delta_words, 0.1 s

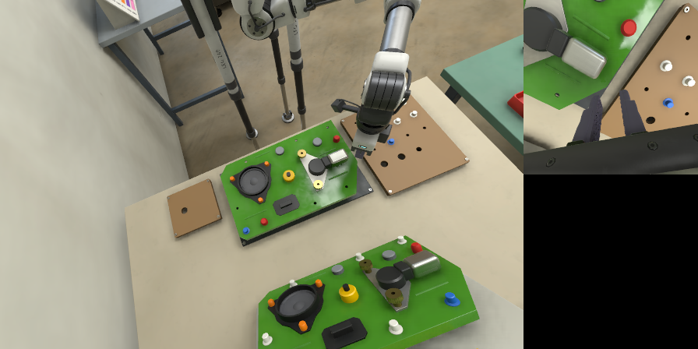R 151 615 324, -1 100 0, 42 1 91, 25. Base. Camera 705, -18 90 40, 98 20 0

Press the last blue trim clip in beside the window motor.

R right 44 down 10 away 27 tipaway 0
